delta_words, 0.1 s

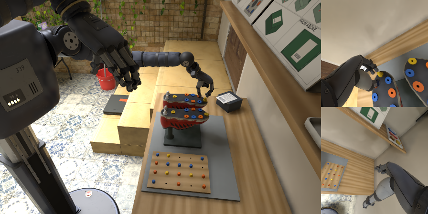R -105 231 415, 0 100 0, 89 0 -45, 96, tips 15 -12 123, 21 106 124, 4 106 125, -13 107 122, -28 104 102. L 230 613 901, 0 100 0, -100 0 -6, 21, tips 15 -29 125, 24 -65 125, 6 -64 125, -10 -41 61, -21 -39 55. Base. Camera 843, 0 61 79, 100 0 0

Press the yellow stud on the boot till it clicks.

R right 0 L left 7 down 5 away 4 tipaway 0 open 1t500500500i500500500m500500500r500499502l500500503 B500500500
